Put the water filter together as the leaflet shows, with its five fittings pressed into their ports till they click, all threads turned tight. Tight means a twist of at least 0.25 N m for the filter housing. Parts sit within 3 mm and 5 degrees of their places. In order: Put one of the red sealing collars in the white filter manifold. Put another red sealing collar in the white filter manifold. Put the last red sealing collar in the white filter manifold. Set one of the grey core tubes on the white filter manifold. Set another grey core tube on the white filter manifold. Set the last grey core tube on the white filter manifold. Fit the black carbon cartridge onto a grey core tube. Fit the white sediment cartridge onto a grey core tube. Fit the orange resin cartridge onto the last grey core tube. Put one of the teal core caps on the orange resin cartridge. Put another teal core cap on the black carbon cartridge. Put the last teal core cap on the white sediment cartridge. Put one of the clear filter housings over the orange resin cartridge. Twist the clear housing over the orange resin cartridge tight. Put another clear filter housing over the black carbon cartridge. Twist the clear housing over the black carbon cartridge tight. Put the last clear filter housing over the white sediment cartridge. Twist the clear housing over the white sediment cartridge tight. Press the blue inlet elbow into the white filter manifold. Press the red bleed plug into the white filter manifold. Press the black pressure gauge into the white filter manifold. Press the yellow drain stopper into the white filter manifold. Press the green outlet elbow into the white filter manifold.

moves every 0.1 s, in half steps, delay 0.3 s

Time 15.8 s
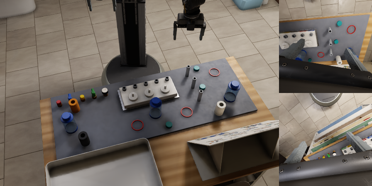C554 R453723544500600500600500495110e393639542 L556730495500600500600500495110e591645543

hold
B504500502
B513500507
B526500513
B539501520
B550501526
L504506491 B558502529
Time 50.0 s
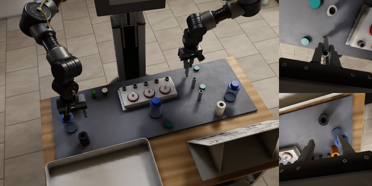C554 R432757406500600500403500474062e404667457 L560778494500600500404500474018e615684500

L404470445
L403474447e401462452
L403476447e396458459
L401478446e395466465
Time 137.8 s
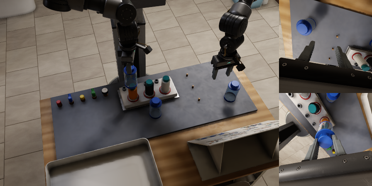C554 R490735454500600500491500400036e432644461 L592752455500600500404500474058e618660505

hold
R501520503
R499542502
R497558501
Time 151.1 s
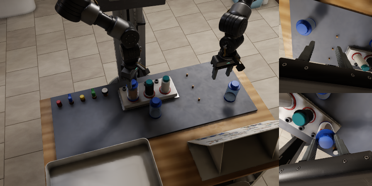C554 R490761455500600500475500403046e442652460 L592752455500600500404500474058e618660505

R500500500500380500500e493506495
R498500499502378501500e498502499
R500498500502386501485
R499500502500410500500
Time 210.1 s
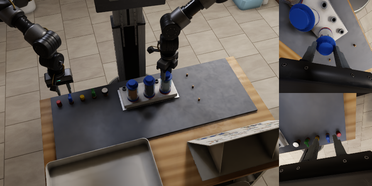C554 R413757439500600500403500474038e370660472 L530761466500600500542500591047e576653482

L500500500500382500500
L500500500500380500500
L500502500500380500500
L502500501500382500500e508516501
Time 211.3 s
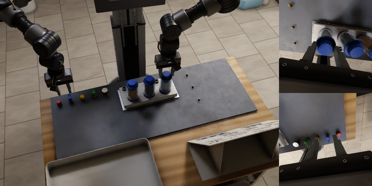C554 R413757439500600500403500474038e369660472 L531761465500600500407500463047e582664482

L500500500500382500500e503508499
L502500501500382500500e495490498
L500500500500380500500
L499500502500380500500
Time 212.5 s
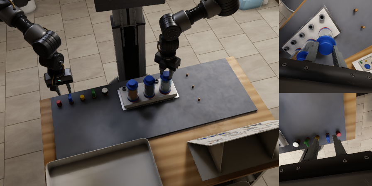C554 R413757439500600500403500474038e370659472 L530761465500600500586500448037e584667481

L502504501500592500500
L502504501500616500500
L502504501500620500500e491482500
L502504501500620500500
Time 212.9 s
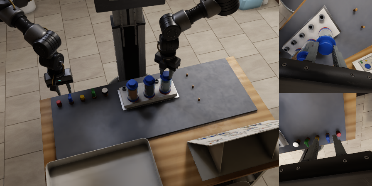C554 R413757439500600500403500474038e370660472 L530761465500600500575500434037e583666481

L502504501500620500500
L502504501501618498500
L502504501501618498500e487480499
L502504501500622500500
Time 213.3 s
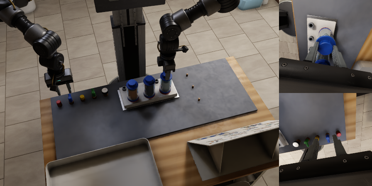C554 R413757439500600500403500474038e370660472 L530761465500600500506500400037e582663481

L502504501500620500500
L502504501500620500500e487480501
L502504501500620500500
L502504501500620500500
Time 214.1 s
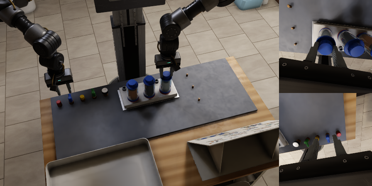C554 R413757439500600500403500474038e369660472 L530761466500600500400500494037e578656482

L500504500500620500500e498502499
L500504500500620500500
L500504500500620500500
L500504500500620500500e501504498
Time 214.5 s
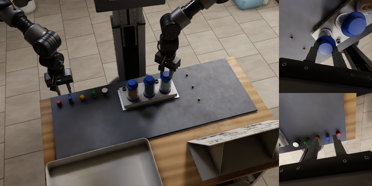C554 R413757439500600500403500474038e370660472 L531761466500600500432500574037e576652482

L500504500500620500500
L500504500500620500500
L500504500500620500500e503506499
L500504500500620500500
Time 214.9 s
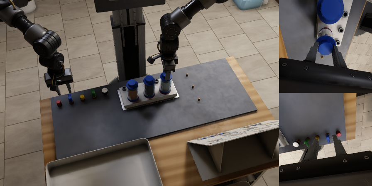C554 R413757439500600500403500474038e370660472 L531761465500600500495500600037e575652482

L500504500500616500500
L499504502500598500500
L499502502500578500500
L499502502500546500500
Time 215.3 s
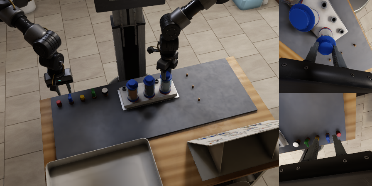C554 R413757439500600500403500474038e370660472 L531761465500600500574500568037e575652482

hold
hold
hold
L499502502500492500510
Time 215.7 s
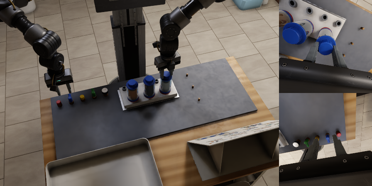C554 R413757439500600500403500474038e370660472 L530761465500600500593500538037e574651482

L499502502500476500500
L499502502500440500500
L500502500500408500500
L500500500500386500500
L502500501500380500500
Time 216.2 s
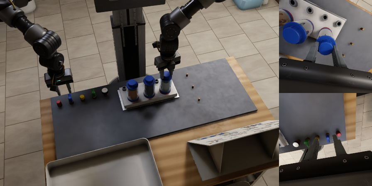C554 R413757439500600500403500474038e370660472 L530761465500600500590500544038e574651482

L502500501500380500500
L500500500500382500500e511516500
L500500500498382499500
L500500500498382499500
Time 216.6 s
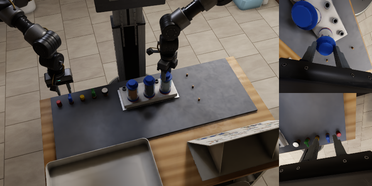C554 R413757439500600500403500474038e370660472 L530761465500600500542500591047e577655482

L500500500500380500500
L500500500500380500500e509518500
L500500500500380500500
L500500500500380500500
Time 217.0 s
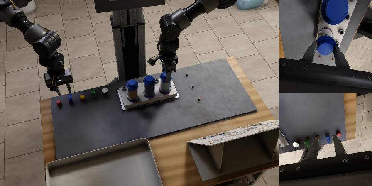C554 R413757439500600500403500474038e369660472 L530761465500600500456500590047e580660481

L500500500500380500500e507516499
L499500502500382500500
L501502503500382500500
L500502500500382500500
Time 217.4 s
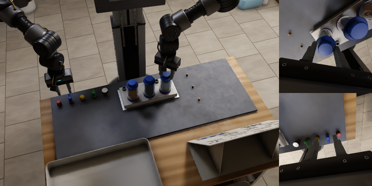C554 R413757439500600500403500474038e369660472 L531761465500600500405500530047e582663481

L500500500500382500500
L500498500500382500500e503512499
L502500501500380500500e496492500
L500500500500380500500
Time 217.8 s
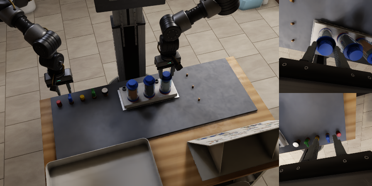C554 R413757439500600500403500474038e370660472 L531762466500600500407500462047e583666481

L499500502500382500500e498502499
L499498502500382500500e500504500
L500500500500382500500e496492500
L500502500500380500500
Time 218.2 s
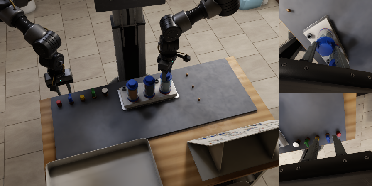C554 R413757439500600500403500474038e370660472 L531762465500600500462500407047e583667481

L501496498500380500500e502502501
L501500503502384501485
L500500500500408500500e500498500
L500502500500440500500e494486499
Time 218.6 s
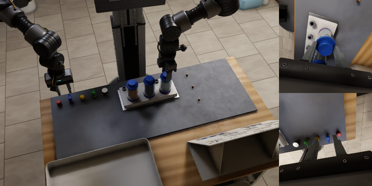C554 R413757439500600500403500474038e369660472 L530761465500600500540500408047e583667481

L500500500500478500500
L500500500500510500500
L500500500500554500500
L500500500500592500494e492482499
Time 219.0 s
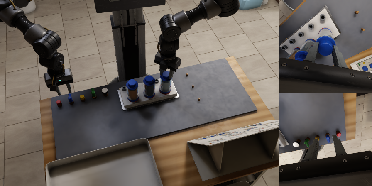C554 R413757439500600500403500474038e369660472 L530762466500600500586500449037e583667481

L500500500500614500500
L500500500500618500500
L500500500500618500500
L500500500500618500500
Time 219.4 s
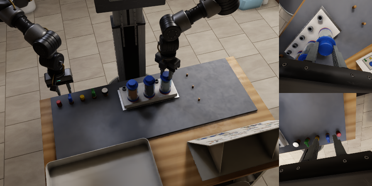C554 R413757439500600500403500474038e370660472 L531762465500600500561500420037e582664481

L500500500500618500500
L500500500500618500500
L500500500500618500500
L500500500500618500500
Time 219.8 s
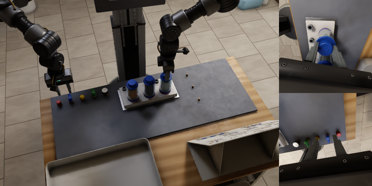C554 R413757439500600500403500474038e370660472 L531762465500600500486500401037e581661481

L500500500500618500500e487478501
L499500502500618500500
L499500502500618500500
L502500501500616500500
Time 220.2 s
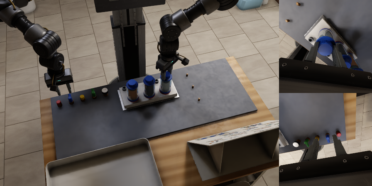C554 R413757439500600500403500474038e370660472 L531762465500600500420500440037e579658481

L502500501500616500500e485478500
L502500501500618500500
L502500501500618500500
L502500501500618500500e495492502
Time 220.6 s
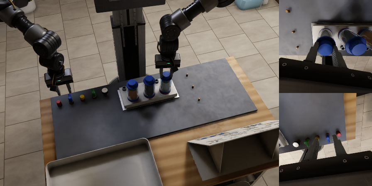C554 R413757439500600500403500474038e370660472 L530762465500600500401500514037e577655481

L502500501500618500500e506508501
L502500501500618500500
L502500501500618500500
L502500501500618500500e503504499
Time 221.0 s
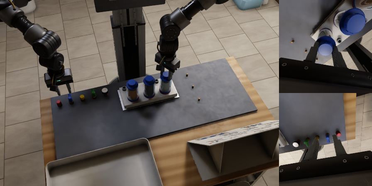C554 R413757439500600500403500474038e370660472 L530762465500600500433500574037e575652482

L502500501500620500500
L502500501500620500500
L502500501500618500500
L502500501500614500500
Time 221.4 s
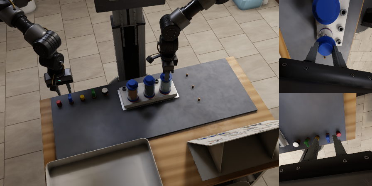C554 R413757439500600500403500474038e370660472 L530762465500600500505500600037e575653481

L502500501500598500500
L502500501500574500500
L502500501500542500500
hold
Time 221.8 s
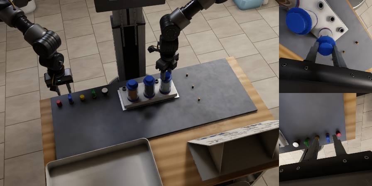C554 R413757439500600500403500474038e370660472 L530762466500600500580500560037e574651482

hold
hold
L500500500500490500510
L500500500500474500500
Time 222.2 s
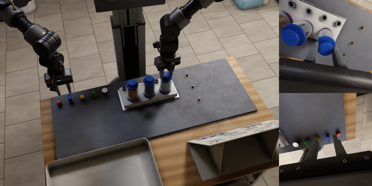C554 R413757439500600500403500474038e370660472 L530762466500600500593500537037e573650482

L500500500500440500500
L500500500500406500500e511512500
L500500500500388500500
L500500500500382500500
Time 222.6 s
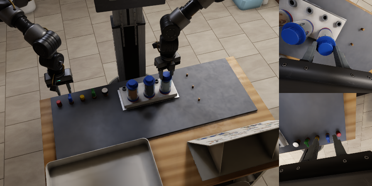C554 R413757439500600500403500474038e370660472 L530762466500600500588500547047e574651482

L500500500500380500500
L500500500500380500500e512516499
L500500500500380500500
L500500500500382500500
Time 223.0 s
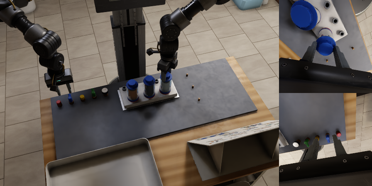C554 R413757439500600500403500474038e369660472 L530762465500600500543500590047e576654482

L500500500500380500500
L500500500500380500500
L502500501500380500500e507516499
L501500503500382500500
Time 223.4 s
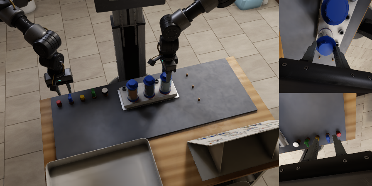C554 R413757439500600500403500474038e370660472 L530762465500600500465500594047e578657481

L499500502500380500500
L500500500501380498500
L500500500501382498500
L500500500500382500500e504514500
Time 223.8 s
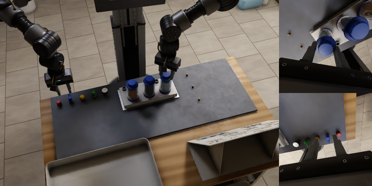C554 R413757439500600500403500474038e370659472 L531762465500600500408500540047e581661481

L500500500500382500500
L500500500500382500500
L500500500500380500500
L500500500500380500500e502510501
